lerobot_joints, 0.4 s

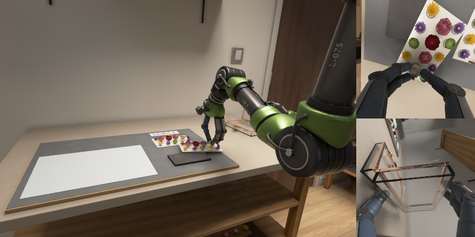R joints 19 21 61 57 -84 -91, 647 -174 79, 41 91 11, 2 -13 99, 104, tips 0 -61 146, 12 60 147, -12 60 147. L joints -3 0 115 -10 -82 -168, 492 222 52, -11 2 -99, 97 20 -10, 15, tips 0 17 145, 12 -16 147, -12 -15 146. Torso joints 627. Base. Camera -140 607 337, 90 -35 -28, -35 -94 4
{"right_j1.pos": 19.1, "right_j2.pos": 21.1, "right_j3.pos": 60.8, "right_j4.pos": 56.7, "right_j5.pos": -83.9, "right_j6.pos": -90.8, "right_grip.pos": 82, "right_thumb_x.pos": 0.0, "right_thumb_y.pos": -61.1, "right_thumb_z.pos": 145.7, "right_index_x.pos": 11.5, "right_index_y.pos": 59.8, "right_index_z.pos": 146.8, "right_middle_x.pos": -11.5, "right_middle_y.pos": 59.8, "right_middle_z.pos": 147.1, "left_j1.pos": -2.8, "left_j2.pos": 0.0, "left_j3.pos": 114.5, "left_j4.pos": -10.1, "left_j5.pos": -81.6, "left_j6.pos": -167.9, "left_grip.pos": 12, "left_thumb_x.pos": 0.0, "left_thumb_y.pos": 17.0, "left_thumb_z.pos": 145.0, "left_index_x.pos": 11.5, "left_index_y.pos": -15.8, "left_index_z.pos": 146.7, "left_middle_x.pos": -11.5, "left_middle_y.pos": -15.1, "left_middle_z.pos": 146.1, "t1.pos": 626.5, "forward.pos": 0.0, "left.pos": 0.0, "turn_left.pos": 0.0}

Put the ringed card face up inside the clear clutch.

{"right_j1.pos": 19.1, "right_j2.pos": 21.1, "right_j3.pos": 60.8, "right_j4.pos": 56.7, "right_j5.pos": -83.8, "right_j6.pos": -90.9, "right_grip.pos": 71, "right_thumb_x.pos": 0.0, "right_thumb_y.pos": -49.0, "right_thumb_z.pos": 147.3, "right_index_x.pos": 11.5, "right_index_y.pos": 50.0, "right_index_z.pos": 148.1, "right_middle_x.pos": -11.5, "right_middle_y.pos": 49.0, "right_middle_z.pos": 148.7, "left_j1.pos": -2.8, "left_j2.pos": 0.6, "left_j3.pos": 115.2, "left_j4.pos": -10.1, "left_j5.pos": -83.0, "left_j6.pos": -168.0, "left_grip.pos": 0, "left_thumb_x.pos": 0.0, "left_thumb_y.pos": 12.5, "left_thumb_z.pos": 143.2, "left_index_x.pos": 11.5, "left_index_y.pos": -11.8, "left_index_z.pos": 144.7, "left_middle_x.pos": -11.5, "left_middle_y.pos": -12.5, "left_middle_z.pos": 144.5, "t1.pos": 626.5, "forward.pos": 0.0, "left.pos": 0.0, "turn_left.pos": 0.0}
